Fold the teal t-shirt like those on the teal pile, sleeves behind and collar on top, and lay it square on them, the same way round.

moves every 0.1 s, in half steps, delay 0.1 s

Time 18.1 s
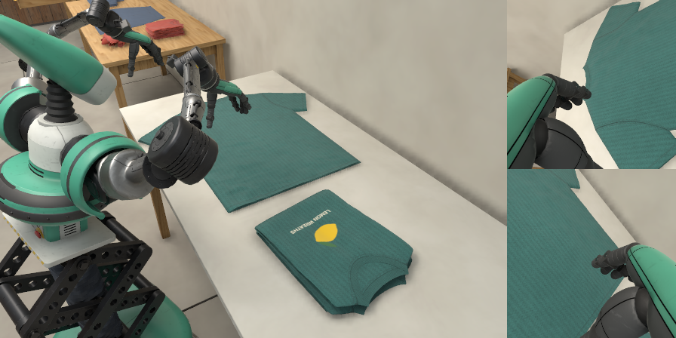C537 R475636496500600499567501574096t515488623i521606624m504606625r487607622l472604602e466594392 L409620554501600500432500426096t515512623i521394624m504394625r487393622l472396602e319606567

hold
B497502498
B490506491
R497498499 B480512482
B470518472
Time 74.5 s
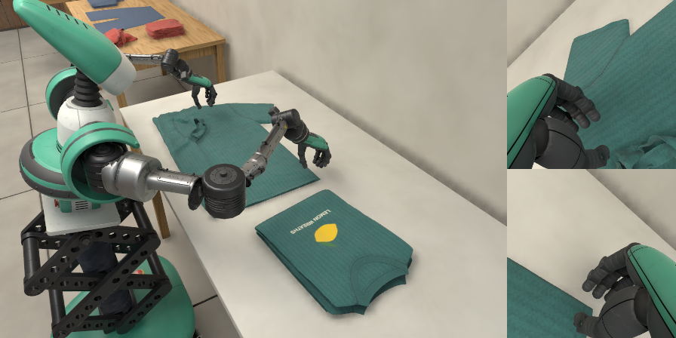C537 R539685504500600500588500547025t515527625i521567626m504567626r487568621l473570609e480637416 L444676593500600500410500455029t515475624i521431626m504431625r488431622l472429610e340633605

L457506479500496500500
L465506484501496502500
L479502491
hold
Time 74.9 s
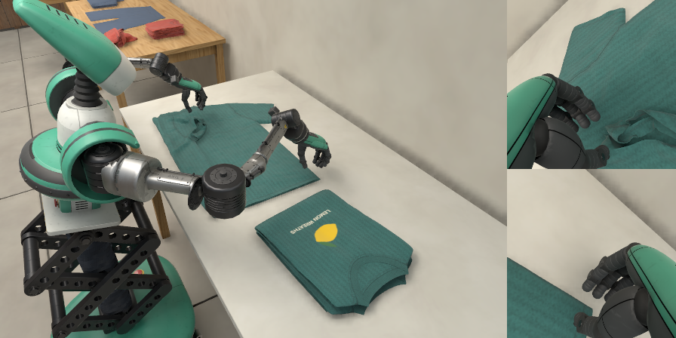C537 R539685504500600500588500547025t515527625i521567626m504567626r487568621l473570609e479637416 L437677589500600501412501453029t515475624i521431626m504431625r488431622l472429610e334634603

L500500500498500501500
L500500500
hold
L500504500
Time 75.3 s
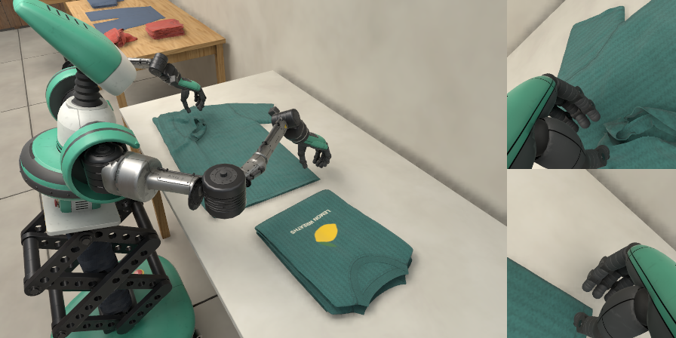C537 R539685504500600500588500547025t515527625i521567626m504567626r487568621l473570609e480637416 L437677589500600500412500453029t515475624i521431626m504431625r488431622l472429610e333634603

L504514500501500497500
L506524500502500495500
L509534501503500492500
L509538501505500491500
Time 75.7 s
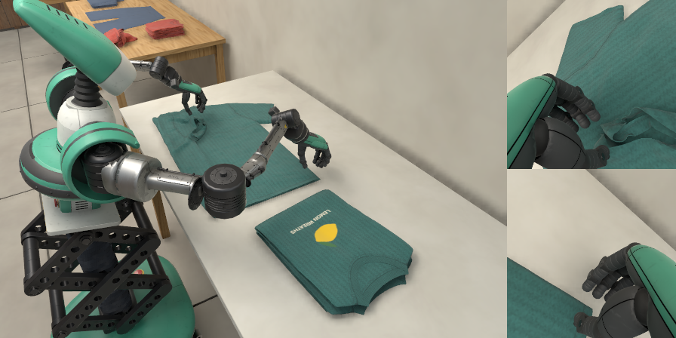C537 R539685504500600500588500547025t515527625i521567626m504567626r487568621l473570609e480637416 L439681590503600501412503453029t515475624i521431626m504431625r488431622l472429610e333634603

L510540502505500491500
L509536501503502492500
L507532501502500495500
L504520500502500495500
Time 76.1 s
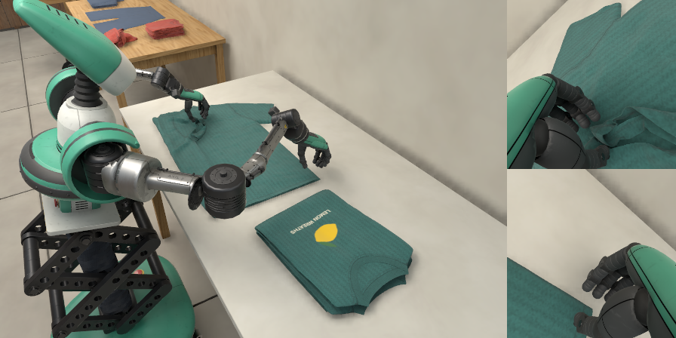C537 R539685504500600500588500547025t515527625i521567626m504567626r487568621l473570609e480637416 L441689590508600504412509453029t515475624i521431626m504431625r488431622l472429610e334635603

L502510499501500497500
hold
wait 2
Lt500495500i500505500m500504500r500506500l500505500
hold
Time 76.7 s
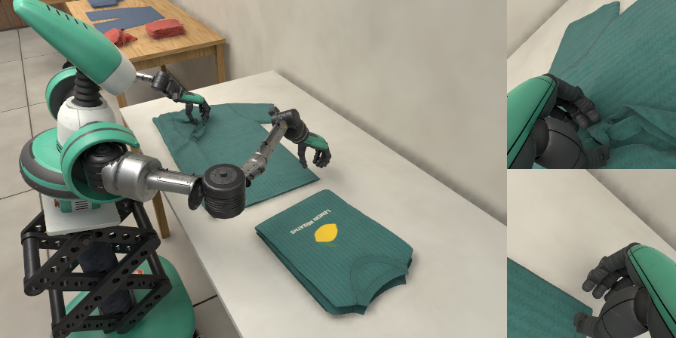C537 R539685504500600500588500547025t515527625i521567626m504567626r487568621l473570609e479637416 L441690590509600504412510454028t515474624i521432626m504432625r488432622l472430610e334636603

Lt500495500i500506500m500505500r500506500l500505500
Lt500496500i500506500m500505500r500506499l500506500
Lt500496500i500506500m500505500r500506500l500506500
Lt500496500i500506500m500505500r500506500l500506500
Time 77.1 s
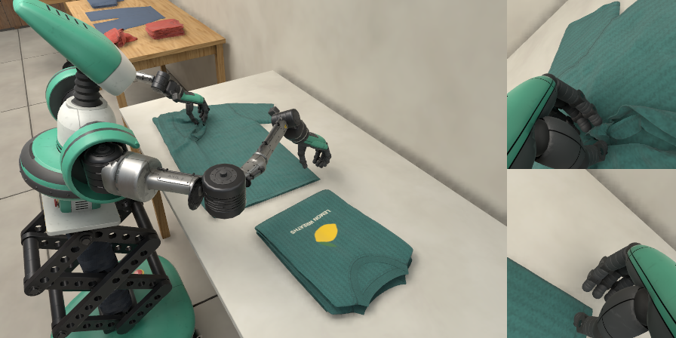C537 R539685504500600500588500547025t515527625i521567626m504567626r487568621l473570609e479637416 L441690590509600504412510454015t515469624i521440626m504439625r488440622l472438610e334636603

Lt500496500i500506500m500505500r500505500l500506500
Lt500495500i500506500m500505500r500506500l500506500
Lt500495500i500506500m500505500r500506500l500506500
Lt500495500i500507499m500505500r500506500l501506499
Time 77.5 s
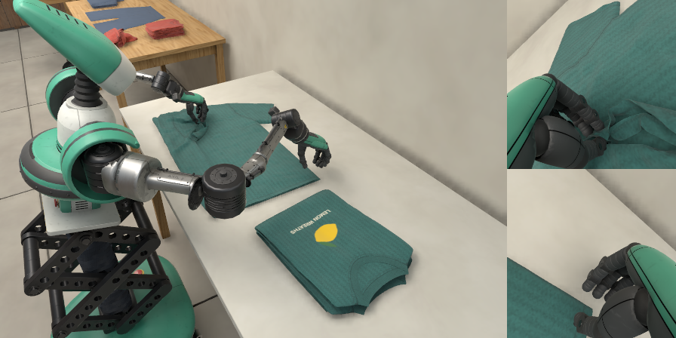C537 R539685504500600500588500547025t515527625i521567626m504567626r487568621l473570609e479637416 L441690590509600504412510453003t515464625i521446626m504445625r487447622l472445610e334636603

Lt500495500i500507498m500505500r500506500l501506499
Lt500494500m500505500
Lt500492499m500506499l500502500
Lt501490497m500503499
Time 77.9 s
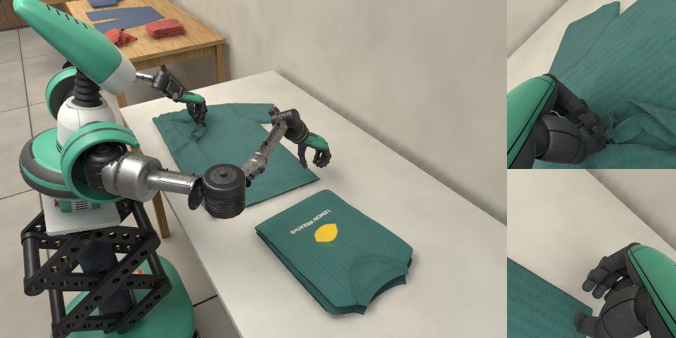C537 R539685504500600500588500547025t515527625i521567626m504567626r487568621l473570609e479637416 L441690590509600504412510453000t515463626i522449626m504449626r487453622l473451609e334636603

Lt502476491i498513495m500506497
Lt504465483i497520491m501509494
Lt505462480i497522490m501510494
Lt505462480
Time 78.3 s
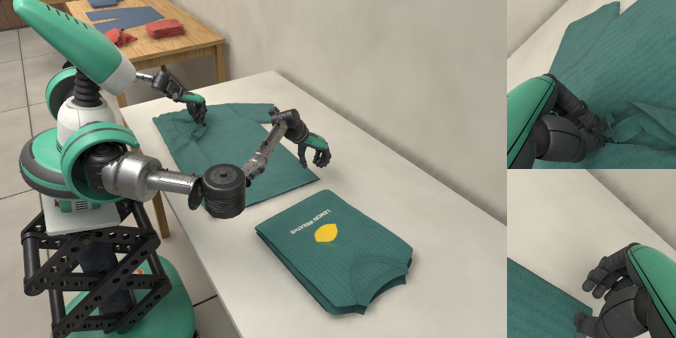C537 R539685504500600500588500547025t515527625i521567626m504567626r487568621l473570609e479637416 L441690590509600504412510454000t514460625i521449626m504449626r487453622l472451609e334636603

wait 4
L500492500
L501484502
L501476502499500503500
L501470502498500505500
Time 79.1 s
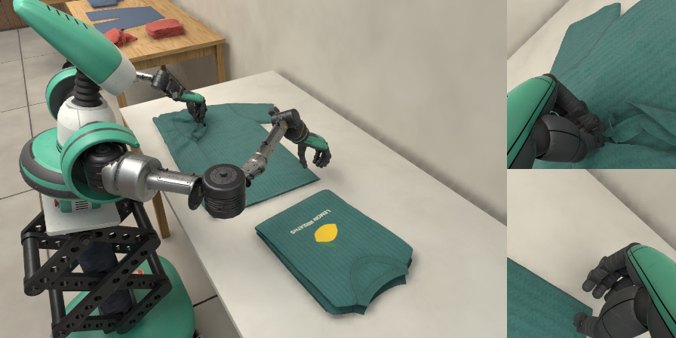C537 R539685504500600500588500547025t515527625i521567626m504567626r487568621l473570609e480637416 L441688590509600504412510454000t514460625i521449626m504450626r487453622l472451609e334635603

L502466499498500505500
L503462501498500505500
L503458501496500506500
L501454502495500509500
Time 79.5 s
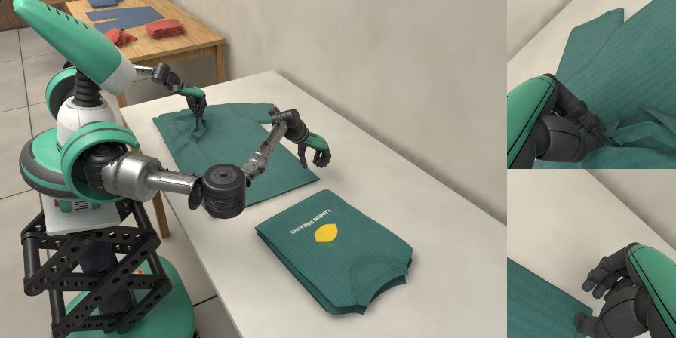C537 R539685504500600500588500547025t515527625i521567626m504567626r487568621l473570609e480637416 L441681590505600503412506453000t514460625i521449626m504450626r487453622l472451609e335634604

L500452500496500510500
L500450500496500510500
L497452499494500511500e520484507
L495452498494500511500e519480505
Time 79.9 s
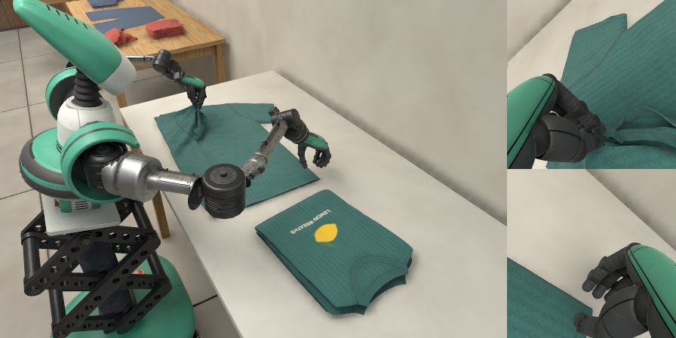C537 R539685504500600500588500547025t515527625i521567626m504567626r487568621l473570609e480637416 L441672590498600499412498453000t514460625i521449626m504450626r487453622l472451609e339632605

L491452495495500513500
L489456494493500514500
L489458494493500514500
L490464496494500511500
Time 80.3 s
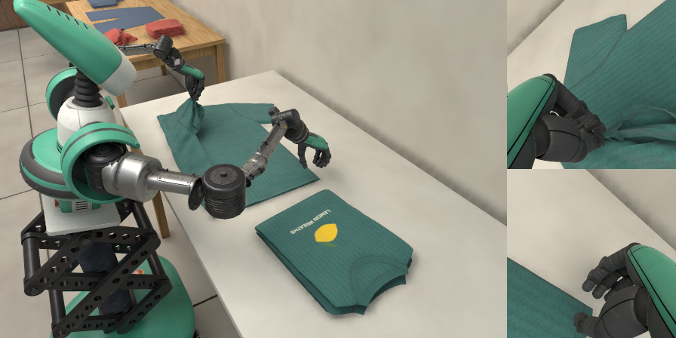C537 R539685504500600500588500547025t515527625i521567626m504567626r487568621l473570609e480638416 L439663589489599494412488454000t514460625i521449626m504450626r487453622l472451609e342629605

L492468497496500510500
L494476496495500509500
L497484497
hold
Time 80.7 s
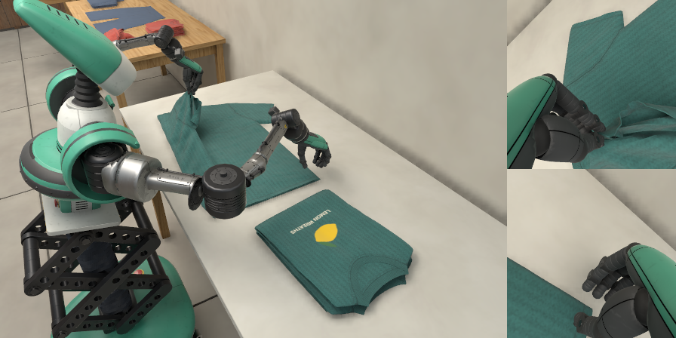C537 R539685504500600500588500547025t515527625i521567626m504567626r487568621l473570609e480638415 L437657588483598491413481454000t514460625i521449626m504450626r487453622l472451609e345628606

hold
hold
hold
hold
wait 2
